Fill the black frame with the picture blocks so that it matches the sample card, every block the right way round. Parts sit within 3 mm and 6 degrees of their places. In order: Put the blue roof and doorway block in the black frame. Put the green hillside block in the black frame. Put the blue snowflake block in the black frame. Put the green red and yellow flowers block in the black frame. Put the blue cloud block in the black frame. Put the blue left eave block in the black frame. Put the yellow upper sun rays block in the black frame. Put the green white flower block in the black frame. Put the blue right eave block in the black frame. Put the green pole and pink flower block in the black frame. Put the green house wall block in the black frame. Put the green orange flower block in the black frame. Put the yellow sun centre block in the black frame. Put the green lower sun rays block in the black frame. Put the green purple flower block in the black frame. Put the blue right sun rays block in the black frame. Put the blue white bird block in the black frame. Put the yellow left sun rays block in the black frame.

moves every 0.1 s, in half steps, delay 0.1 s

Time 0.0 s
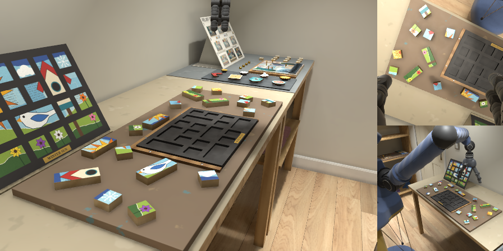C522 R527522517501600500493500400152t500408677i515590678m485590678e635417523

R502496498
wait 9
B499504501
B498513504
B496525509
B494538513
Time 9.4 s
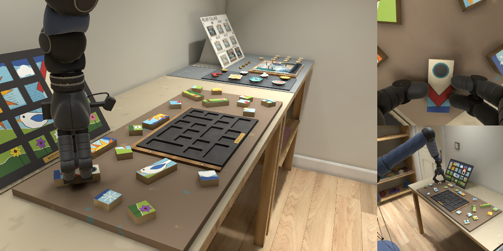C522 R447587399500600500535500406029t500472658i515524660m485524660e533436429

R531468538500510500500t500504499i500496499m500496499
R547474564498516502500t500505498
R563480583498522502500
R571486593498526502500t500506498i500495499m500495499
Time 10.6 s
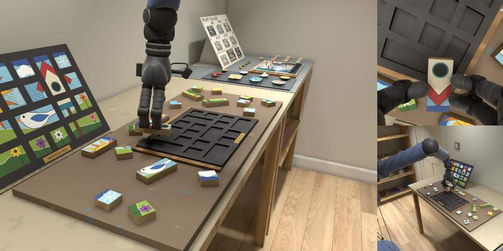C522 R484580448494600494491494401029t500472659i515524661m485524661e585445467

R567494587498524500500e538424473
R574492597498526500500e551450488
R578494602498526502500e567486509
R576498598496524502500e568506517
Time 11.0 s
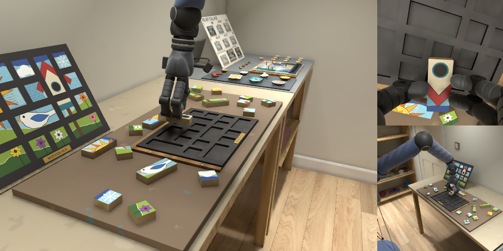C522 R500580470491599493471491405029t500472659i515524661m485524661e602433465

R569496591496524500500
R554496570498520500500
R538496547500512500500
R522496524500506498500
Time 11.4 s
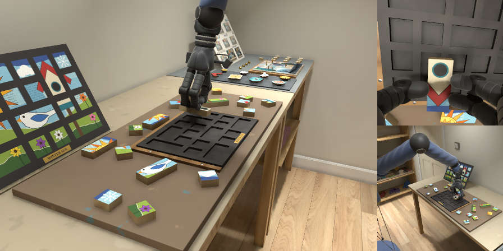C522 R512580485489599491459488410029t500472659i515524661m485524661e612433467

hold
hold
hold
R502498498
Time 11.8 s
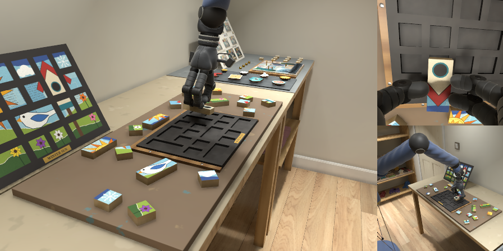C522 R513580487490599491458488410029t500472659i515524661m485524661e613433467

R500512498
R496526498502498502500
R498526498
R502514500
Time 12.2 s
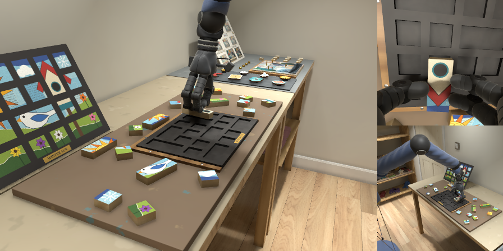C522 R512584487489599492458488410029t500472659i515524661m485524661e611436468

R506504500
R506498500500500500500
R504500500499500492500
R500504500501500486500
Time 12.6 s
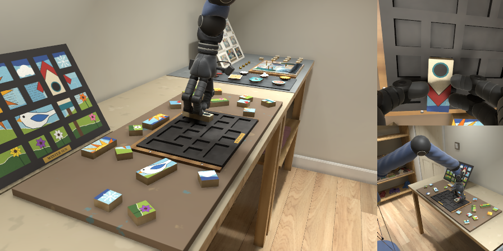C522 R513585487491599492458489410029t500473659i515524661m485524661e610437468

R498508496509500485500
R497508492517500489500
R500502494515500493500
hold
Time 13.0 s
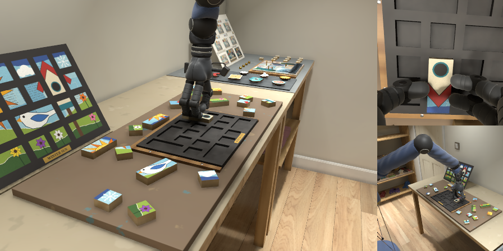C522 R512587487500600500458500409029t500473659i515524661m485524660e601436467

hold
hold
R502494498t500504497i500497498m500496498
Rt500502499i500499499m500499499
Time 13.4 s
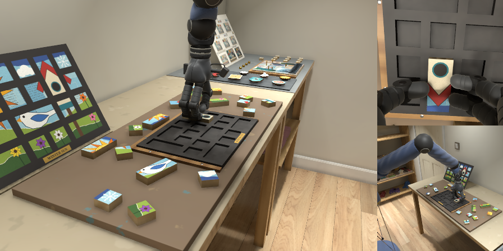C522 R512587487500600501458501409029t500473659i515524661m485524661e601436467

R502492498t500499500i500501500m500501500
R502488498t500498500i500502500m500503500
R502480498t500496500i500504500m500504500
R502474502i500506500m500505500
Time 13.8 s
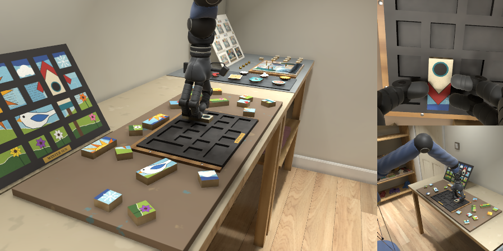C522 R512586487500600501458501409032t500471659i515526661m485526661e601435466

R501476516i500504500
R503486536500498500500e490502499
R503494568500496500500e480510502
R503496594500494500500
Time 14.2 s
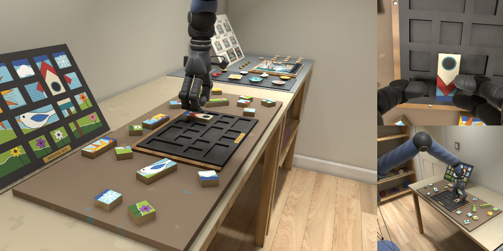C522 R513583495500600501459501409038t500469659i515529661m485529661e601433465

R503496614500494500500m500500499
R506496622500494500500i500500499
R504496626502494502500
R504496626502494502500t500501500e454540508
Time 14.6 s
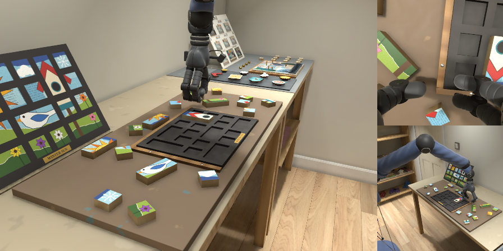C522 R513582517501600499463500407038t500468659i515529660m485529660e597437466

R506496622502494500500
R505496618502494500500
R504500604e453566514
R505500590502496502500e457564511
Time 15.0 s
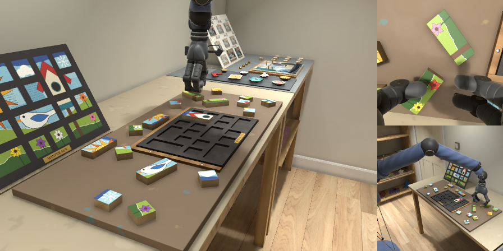C522 R513582543500600499467499406037t500469659i515529660m485529660e588444467

R506500580e453566510
R506502572504496500500e450562504
R505504564504496500500e450562502
R505508560e452562500
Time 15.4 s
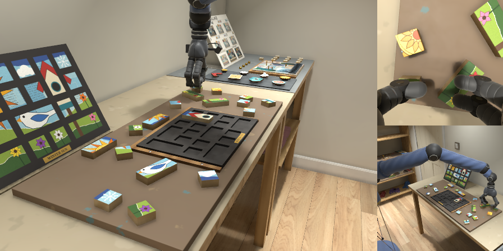C522 R514583560501600499469500405037t500469659i515529660m485529660e579455469

R504510556502498502500e456564501
R504516548e460566503
R505522536500498502500e470566504
R505522518e480556506
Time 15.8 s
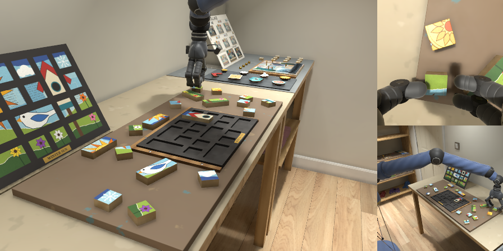C522 R514587571501600500471500404037t500469659i515529660m485529660e571465469

R504516502e494540506
R502506494502500502500
hold
hold
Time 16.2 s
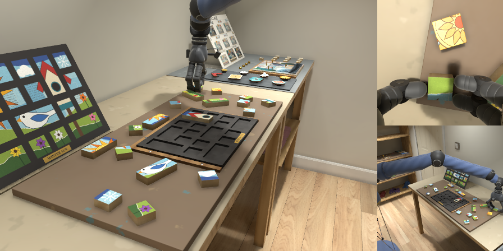C522 R514590573500600500471500404037t500469659i515529660m485529660e570469469

R504494496t500505499i500495500m500496500
R504492496502500500500
Rt500504500m500496501
R502492494t500500499i500500499m500500499
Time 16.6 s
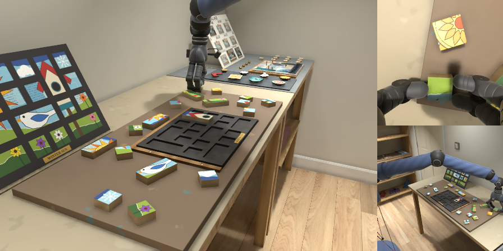C522 R514590573500600500471500404033t500472659i515527660m485528660e570469469

Rt500502499i500499499m500499499
R502492496t500504497i500497498m500497498
R504480496t500504498
R504466494i500496499m500496499
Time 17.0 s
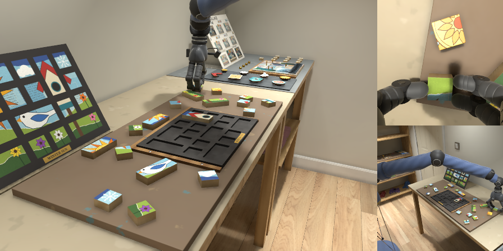C522 R514589573500600500471500404033t500472658i515527660m485528660e570468469

R500462478t500504499
R499464462i500496499
R500474446m500496499
R499480436498502502500i500496499e515456491
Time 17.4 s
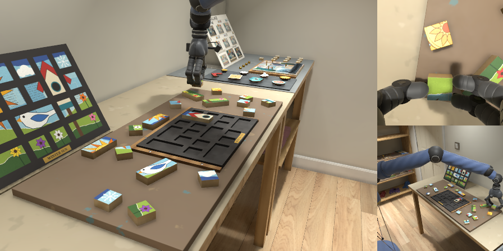C522 R514583568500600501471501404032t500472658i515527660m485527660e573461468

R499486434e511454487
R500486424498502502500e509450483
R497488406498502502500e517448485
R497490390498502504500e529448488
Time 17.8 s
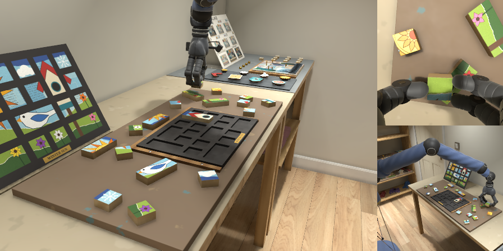C522 R514581553498600500470500405032t500472658i515527660m485527660e578446465

R497492380498504504500
R498494372496504504500
R498494368496504504500
R498494370e529470492
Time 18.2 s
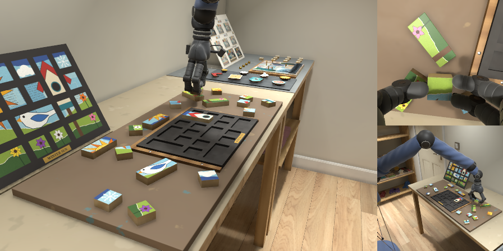C522 R513580528495600500467498406032t500472658i515527660m485527660e588432461

R498496372496502502500e523476492
R496496370494504504500e524480494
R496496370
R498496370496504504500
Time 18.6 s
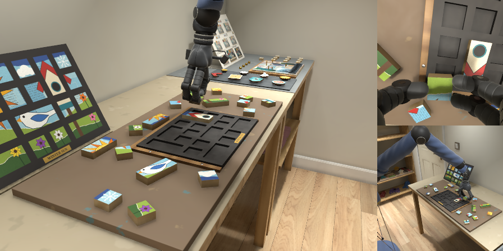C522 R511580501492600499465496407032t500472658i515527660m485527660e596424458

R496496370496504504500e518492499
R498496370496502504500e512494497
R498496372496502502500e506498500
R498498372496504504500e504502502
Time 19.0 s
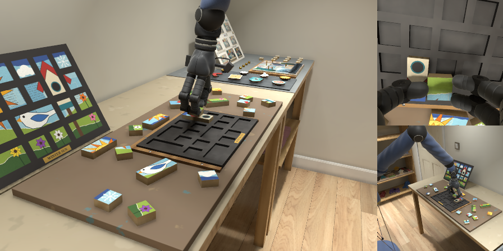C522 R510580470489599498463494408032t500472658i515527660m485527660e601419456

R498498372496504504500e500504504
R498498372496502504500e494506504
R498498378496502504500e488510505
R499500390496504502500e484512505
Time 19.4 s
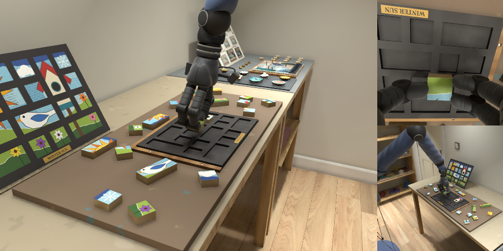C522 R509581447486599497461492408032t500472658i515527660m485527660e601418456

R500500420496502502500e486514505
R500502450e491512507
R502500476
hold
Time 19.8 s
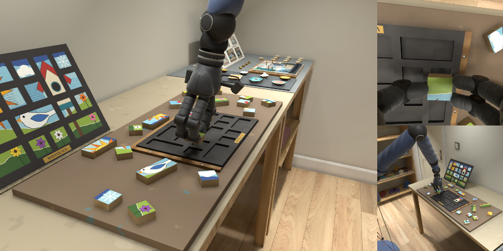C522 R508581432485599496460490409032t500472658i515527660m485527660e598419455

R502496498498500500500
hold
R500500498
R496518500496502502500
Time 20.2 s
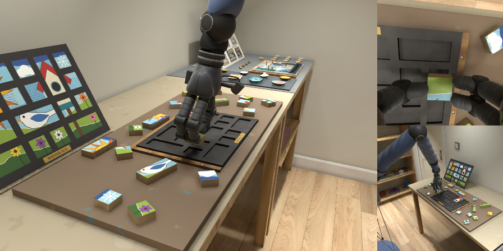C522 R508582431485599495460489409032t500472658i515527660m485527660e597419456

R494532500494502502500
R498528502
R504514500
R508502497
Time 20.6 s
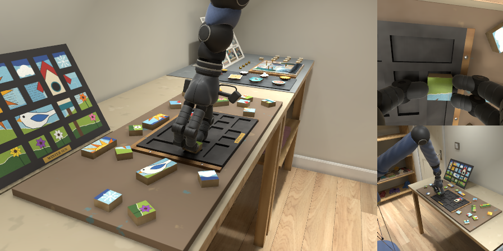C522 R507588432484598492459486410032t500472658i515527660m485527660e597425459

R508500497500500498500
R502502502497500486500
R498504502496500476500e436504483
R496506498506502477500
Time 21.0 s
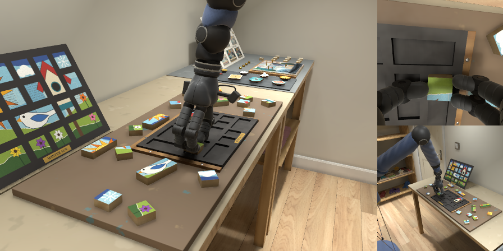C522 R508588432493599490458488410032t500472658i515527660m485527660e591425458

R498506494517502485500
R502502494513500493500
hold
hold
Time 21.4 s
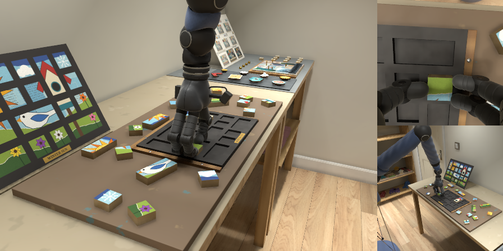C522 R508589432500600498457498410032t500472658i515527660m485527660e581422453

R502498500
Rt500503500i500497499m500497499
Rt500501500i500499500m500499500
R502496498t500499500i500501500m500501500
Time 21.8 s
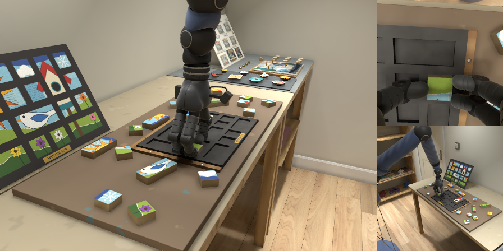C522 R507589432500600498457498410033t500472659i515527660m485527660e581422452

R502494498t500498500i500503500m500503500
R502488498t500496500i500504500m500504500
R502468498
R502454498502500500500
R502464498i500501500m500501500
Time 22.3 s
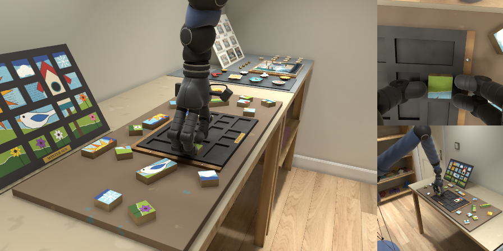C522 R507587432500600498457498410040t500468659i515530660m485531660e583421452

Rt500499500i500501500
hold
hold
hold
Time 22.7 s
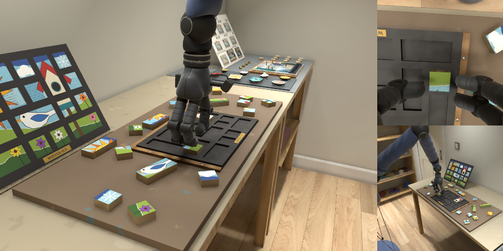C522 R507583432500600499457499410042t500467659i515532660m485531660e584418451

R502494496500498500500t500502500i500499500m500499500
R493494487500490500500
R482494471500478500500t500504499i500497499m500497499
R464496449500460500500t500501500i500499500m500499500e443494470
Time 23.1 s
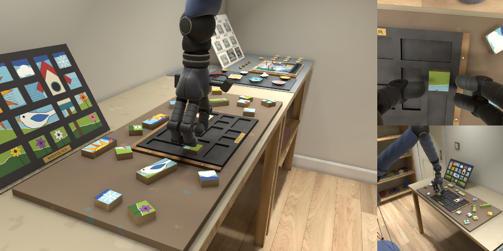C522 R506582430500600499462499408040t500468659i515531660m485531660e581418449

R450496428500442502500t500503499i500498499m500498499e424488454
R439496413500430502500t500499500i500499500m500500501e423504464
R437496409500428502500e428524480
R435496409500426502500e431538487
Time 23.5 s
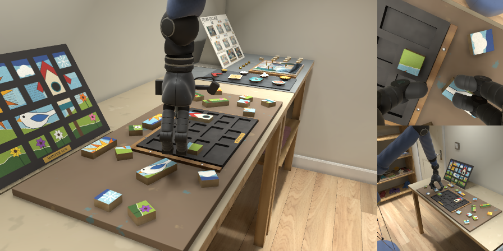C522 R496582417500600499497499400036t500470658i515529660m485529660e569416442

R435496409500424502500e431540485
R434498407500424502500e431550489
R434502407500426502500i500501500e428548484
R439508413500430502500e426548478
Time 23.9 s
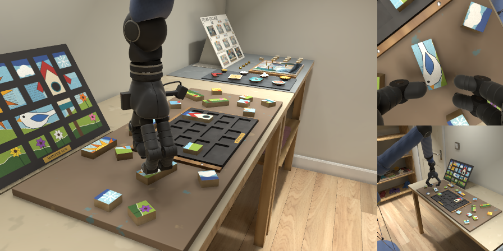C522 R480582396501600500556500417038t500469658i515529660m485530661e550425436

R443512418498436502500e430546475
R457518439498452502500e447548488
R475524462498468502500e461538491
R491524483500484502500e476526496
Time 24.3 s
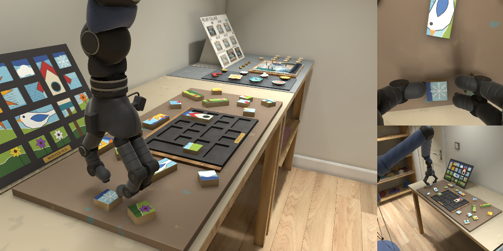C522 R469586381501600501585500447038t500469658i515530660m485530661e538433431

R499518492
hold
R502500500
hold
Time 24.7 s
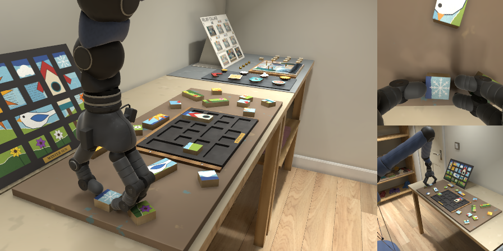C522 R468590380500600501587500451038t500469658i515530660m485530661e536434431

R502498500
hold
hold
R500494500498500500500t500505500i500495500m500494499
R496492500
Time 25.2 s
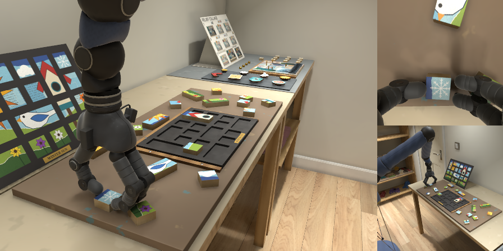C522 R468590380500600500587500451038t500469658i515530660m485530661e536434431

hold
Rt500503500i500495500m500495500
Rt500498500i500499500m500501500
R502496500t500499500m500499500
R502484500t500502498i500499499m500498499
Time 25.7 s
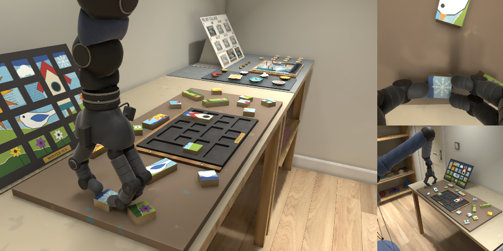C522 R467589380500600500587500451029t500472659i515524660m485524660e537434431

R502470502t500502499m500498499
R507462513t500503499i500497499m500496499
R515464533t500503499i500497499
R525470566498498498500t500504501i500496501m500496501
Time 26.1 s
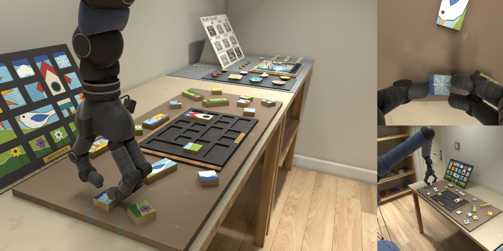C522 R468584382500600500587500451025t500474657i515523659m485522659e542431434

R533478594496498498500t500504501i500496501m500496501
R541484613496498498500m500496501
R543488617498498498500t500503500i500495500m500495500
R530492578t500504500i500495500m500495500
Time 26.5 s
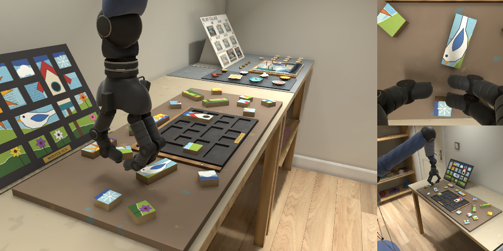C522 R475580403501600496588497452017t500478658i515519660m485517660e559433448

R512496529i500495500m500495500
Rt500504500i500495500m500495500
Rt500504500i500495500m500495500
Rt500504500i500495500m500495500
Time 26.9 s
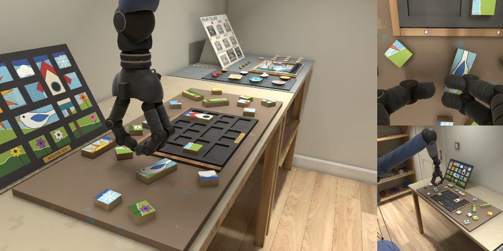C522 R478580410502600496588497453007t500483658i515513660m485512660e561433450

Rt500504500i500495500m500496500
R502496498t500498500i500506500m500507500
R497498484t500488500i500515500m500516500
R491502465t500483501i500520500m500516499
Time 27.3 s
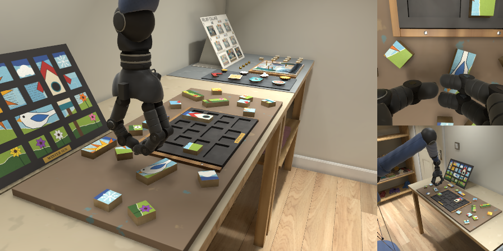C522 R478580410502600496588497452001t500486659i515509660m485509660e561433450

R481506435502502502500m500515500
R473508410504502502500t500493501
R468510396504502502500
R468510396t500499500
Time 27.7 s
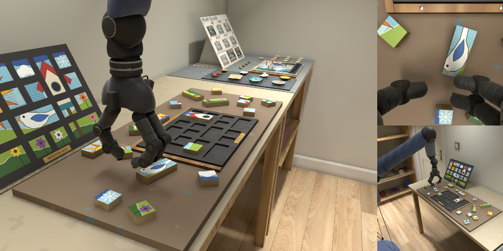C522 R474581398501600498587498452035t500470659i515528660m485527660e552432442

R476506420500502502500t500500499
R486502449
R496500476500500502500
R499498490
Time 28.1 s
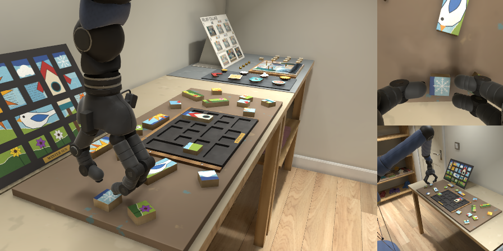C522 R468584381501600500587500450038t500469659i515529660m485529660e540431431

hold
R502496498
R502498500
R500508500
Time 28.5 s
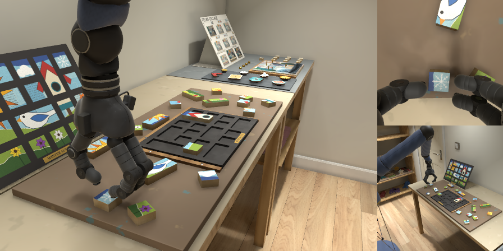C522 R467584380500600500587500451038t500469659i515529660m485529660e539431431

R498518500
R498522498
R500520498
R502512498
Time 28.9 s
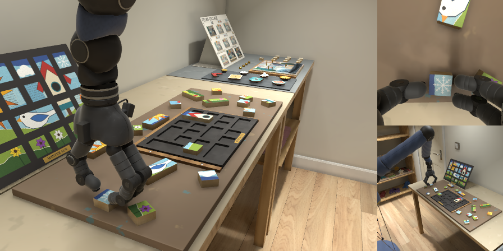C522 R466588380500600500587500451038t500469659i515529660m485529660e537433430

hold
hold
hold
Rt500504500i500497500m500497500
Rt500506500i500495500m500495500
